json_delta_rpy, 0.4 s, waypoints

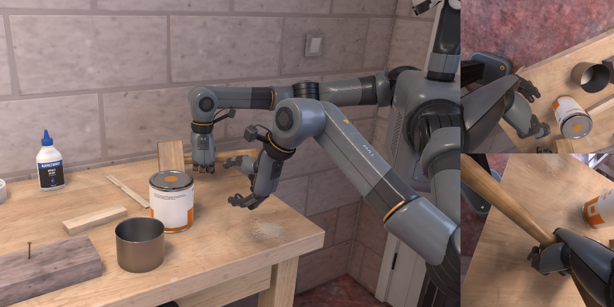R 642 -33 33, 22 -52 -82, -29 77 -57, 0, tips 36 61 103, 25 41 65, 6 39 64, -13 36 60. L 481 298 164, 80 -46 -40, 34 -20 92, 58, tips 17 -10 123, 27 -84 125, 6 -84 125, -13 -40 67. Camera 308 1091 551, 21 -91 -37, -97 -24 5

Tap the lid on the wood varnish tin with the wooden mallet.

{"right": {"position": {"x": -0.5, "y": 0.8, "z": 11.9}, "rotation": {"roll": 0.5, "pitch": -0.3, "yaw": 0.0}, "thumb": {"thumb_x": 0.3, "thumb_y": 7.0, "thumb_z": -3.3}, "index": {"index_x": 0.0, "index_y": 1.4, "index_z": -4.7}, "middle": {"middle_x": 0.0, "middle_y": 4.1, "middle_z": -2.0}, "ring": {"ring_x": 0.0, "ring_y": 3.0, "ring_z": -4.0}}, "left": {"position": {"x": -1.0, "y": 0.1, "z": 0.3}, "thumb": {"thumb_x": 0.1, "thumb_y": -0.8, "thumb_z": 0.4}, "index": {"index_x": 0.0, "index_y": -0.4, "index_z": 0.0}, "middle": {"middle_x": 0.0, "middle_y": 0.1, "middle_z": 0.0}, "ring": {"ring_x": -0.2, "ring_y": -0.2, "ring_z": -0.6}}}
